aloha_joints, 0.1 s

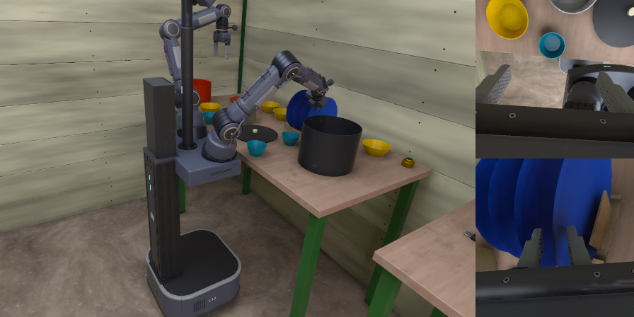R joints 9 32 13 84 20 33 -32, 641 -134 197, 54 55 -64, 34 -84 -43, 30. L joints 13 -7 18 79 -19 109 -1, 320 313 392, 0 0 -100, 0 -100 0, 110. Torso joints 588. Base. Camera -625 -1304 681, 51 74 -44, 84 -54 6
[0.222, -0.115, 0.314, 1.372, -0.331, 1.894, -0.015, 1.00, 0.156, 0.565, 0.222, 1.460, 0.352, 0.568, -0.562, 0.27, 0.588, 0.000, 0.000, 0.000]

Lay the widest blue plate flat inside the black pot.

[0.222, -0.115, 0.314, 1.372, -0.331, 1.894, -0.015, 1.00, 0.158, 0.564, 0.222, 1.461, 0.352, 0.568, -0.564, 0.00, 0.588, 0.000, 0.000, 0.000]
